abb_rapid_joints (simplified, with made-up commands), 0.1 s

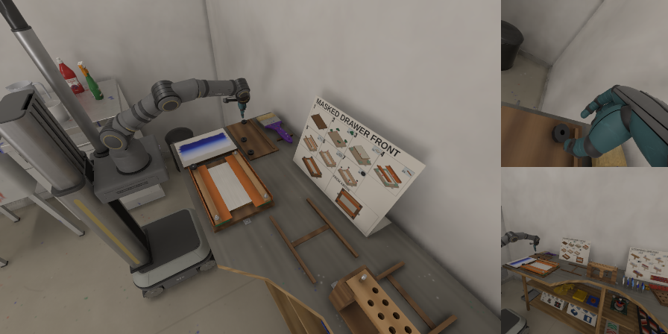R joints 22 54 35 60 6 54 -67, 623 60 75, -1 0 -100, 50 87 -1, 24, tips 12 14 105, 13 64 105, 5 36 62. Torso joints 513. Base. Camera 228 -887 703, 28 65 -71, 89 -45 -5
MoveAbsJ [22.5,54.4,35.1,60.1,6.1,54.3,-67.5], v10, fine, tool0;
g_MoveTo 23.7;
Set_thumb [12.3,14.0,104.9];
Set_index [12.7,64.5,105.2];
Set_middle [5.4,36.1,62.0];
Set_torso [513.0];
Set_base [0.0,0.0,0.0];

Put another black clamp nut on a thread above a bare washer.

MoveAbsJ [21.8,56.6,34.7,59.8,5.7,52.0,-68.2], v150, fine, tool0;
g_MoveTo 24.1;
Set_thumb [12.4,14.0,104.9];
Set_index [12.9,65.2,105.4];
Set_middle [5.4,36.1,62.1];
